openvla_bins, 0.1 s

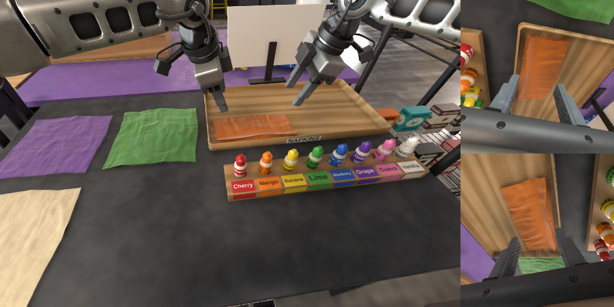R 162 -155 496, -28 51 81, 13 86 -49, 54. L -21 -136 479, 23 46 86, -13 -86 49, 54. Base. Head -8 48. Camera 426, 0 -67 -74

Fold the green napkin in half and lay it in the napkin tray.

128 131 131 128 128 128 124 128 131 131 128 128 128 124 128 128 128 128 128
